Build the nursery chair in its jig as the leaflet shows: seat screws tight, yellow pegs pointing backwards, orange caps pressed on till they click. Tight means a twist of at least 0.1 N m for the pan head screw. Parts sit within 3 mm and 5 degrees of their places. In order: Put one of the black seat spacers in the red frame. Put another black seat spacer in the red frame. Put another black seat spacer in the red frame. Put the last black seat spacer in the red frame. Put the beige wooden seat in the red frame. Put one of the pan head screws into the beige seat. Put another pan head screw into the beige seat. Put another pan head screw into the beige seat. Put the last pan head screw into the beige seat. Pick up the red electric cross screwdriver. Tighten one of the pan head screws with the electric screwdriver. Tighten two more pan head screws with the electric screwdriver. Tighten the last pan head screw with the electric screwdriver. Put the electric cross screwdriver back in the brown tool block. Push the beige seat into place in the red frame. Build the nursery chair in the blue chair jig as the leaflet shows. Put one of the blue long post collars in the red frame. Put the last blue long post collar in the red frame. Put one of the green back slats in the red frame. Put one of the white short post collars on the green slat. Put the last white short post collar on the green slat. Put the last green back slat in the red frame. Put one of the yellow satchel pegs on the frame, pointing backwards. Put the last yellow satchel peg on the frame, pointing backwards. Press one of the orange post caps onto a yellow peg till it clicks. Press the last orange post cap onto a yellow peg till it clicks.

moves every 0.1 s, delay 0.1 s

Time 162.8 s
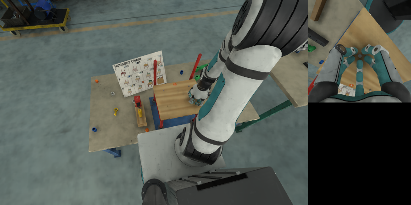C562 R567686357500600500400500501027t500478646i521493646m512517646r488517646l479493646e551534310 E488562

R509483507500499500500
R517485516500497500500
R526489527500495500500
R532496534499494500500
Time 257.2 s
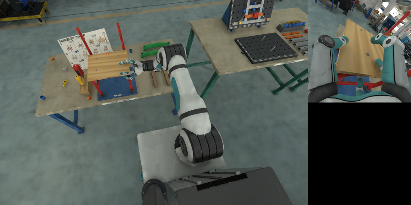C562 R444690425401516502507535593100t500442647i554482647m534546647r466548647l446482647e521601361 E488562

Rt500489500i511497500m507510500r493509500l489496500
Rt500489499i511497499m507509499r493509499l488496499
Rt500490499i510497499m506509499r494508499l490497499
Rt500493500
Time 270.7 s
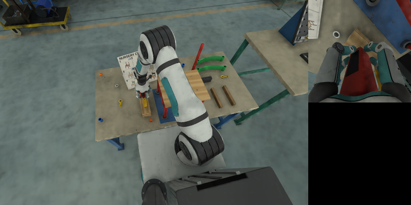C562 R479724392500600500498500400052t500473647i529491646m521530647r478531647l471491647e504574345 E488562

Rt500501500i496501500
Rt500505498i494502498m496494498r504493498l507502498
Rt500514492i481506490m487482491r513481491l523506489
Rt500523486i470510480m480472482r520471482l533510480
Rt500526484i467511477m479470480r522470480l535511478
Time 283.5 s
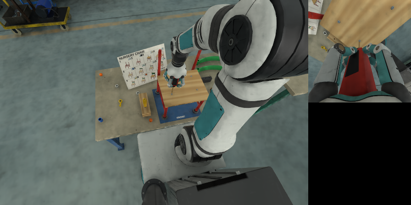C562 R530655370503600502503502400044t500476646i524492645m519526646r479526646l473490646e538527291 E488562

R501491499
R499484499t501526484i466500478m487475485r512473485l536512476
R492481501
R483484504500499501500
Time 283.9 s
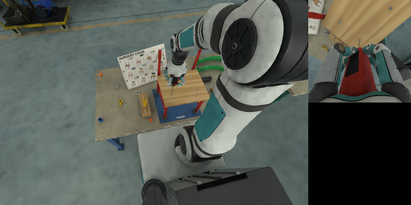C562 R529651370503600502503502400044t500476646i524492645m519526646r480526646l473491646e538527289 E488562

R470492508
R460501510
R457512511
R458522512500500501500
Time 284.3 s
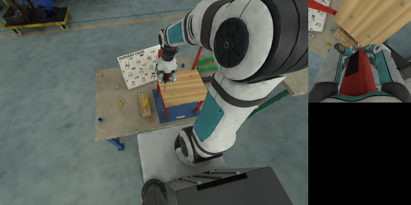C562 R515649374503600502504502400044t500476646i524492645m519526645r480526646l473491646e536528291 E488562

R463530512
R467534512500500502500
R472538512
R475540512500500502500
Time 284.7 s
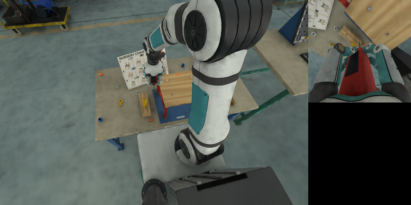C562 R499663380502600501504501400044t500476646i524492645m519526645r480526646l473491646e528532306 E488562

R476541511500499502500t501526484i466500478m487475486
R478542512500499502500
R479543512500500502500
R480543512
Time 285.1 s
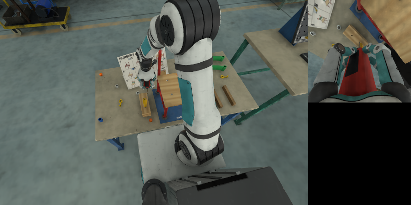C562 R488682385500600500505500400044t500476646i524491645m519526645r480527646l473491646e519542321 E488562

R481540511
R482536509
R488528506
R493519504r512474486
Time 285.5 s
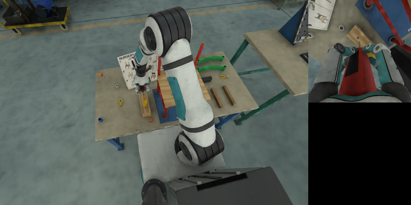C562 R480699389500600500505500400044t500476646i524491645m519526645r480527646l473491646e510554333 E488562

R498508502
hold
Ri466499479m487476487l537510475
R501498499
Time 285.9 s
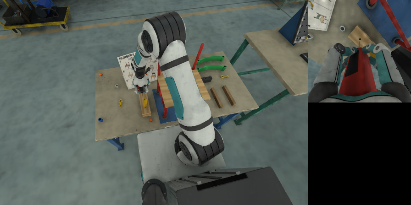C562 R478703391500600500505500400044t500476646i524491645m520526645r480527646l473491646e508559336 E488562

hold
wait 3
R503502500501500499500
R503507501501500498500
R502508501
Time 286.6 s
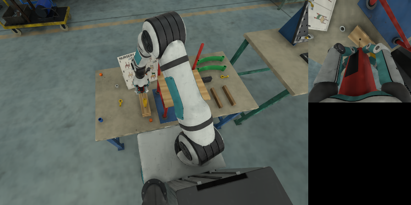C562 R479704391500600501505501400044t500476646i524491645m520525646r481527646l473491646e508559336 E488562

R502506500
R502505499
R501505499
R501505500
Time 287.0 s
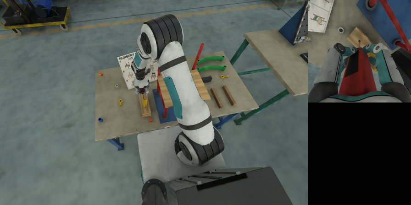C562 R479708391501600501505501400044t500476646i524491645m520525646r481527646l473491646e507562338 E488562

R501506499
hold
hold
hold
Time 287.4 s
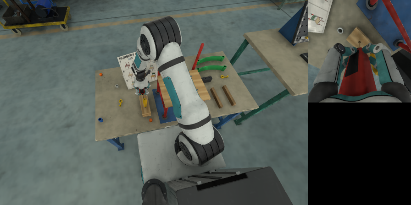C562 R479711391501600501505501400044t500476646i524491645m520525645r481527646l473491646e506564339 E488562

Rt501527484m487477488r510474487l537509475
R501499499
R501505500
R501513500
R501518499
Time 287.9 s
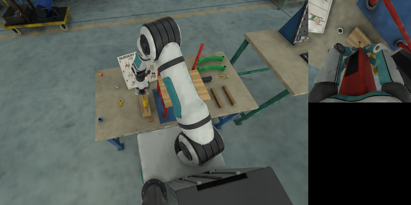C562 R479712391501600501505501400044t500476646i524491645m520525646r480527646l473491646e506564340 E488562

R501518499
R501516499
R501514499
R501509499
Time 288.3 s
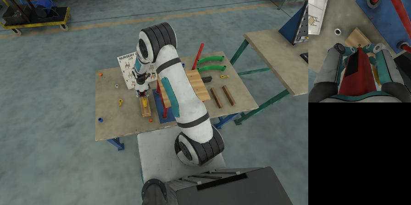C562 R479720391502600501505501400044t500476646i524491645m520525646r481527646l473491646e504570343 E488562

R501505500
hold
hold
R501498499
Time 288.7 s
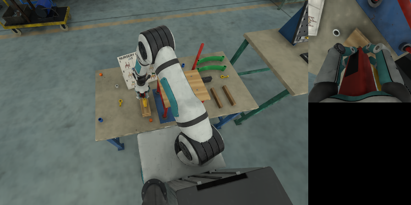C562 R479724391502600501505501400044t500476646i524491645m520525646r481527646l473491646e503573344 E488562

hold
Rt500521489i473504485m490483492r508480491l530507483
Rt500507497i490500496m496494498r503493498l511502496
R501498499500500500500t500499500i500499500m501500500r499500500l500500501
R501497499i500499500l499500500
Rt500500499i500499499m501500499r500500499
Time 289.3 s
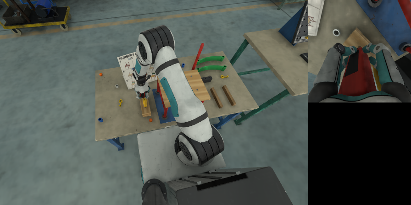C562 R479724391502600501505501400046t500474647i525491646m520526646r480527646l471490647e503573344 E488562

R501497499t500500499i500499499m500500499r500500499
R501496499t500498499i502499499m501502500r498502500l499500499
R501489499t500491500i508497500m504506500r496506500l494498499
R501479499t500486500i512496500m506509500r493509500l490496499
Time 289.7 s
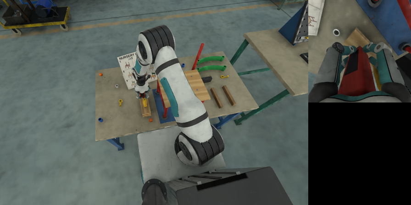C562 R479723391502600501505501400049t500472646i527490646m521527646r479529646l470490647e503572344 E488562

R501465500t500486501i513496501m507511501r493510501l488496500
R501454500t500489501i511497501m506509501r494509501l490497501
R501450499t500494500r497505500l495498500
R501452499m501502500r499501500l498499500
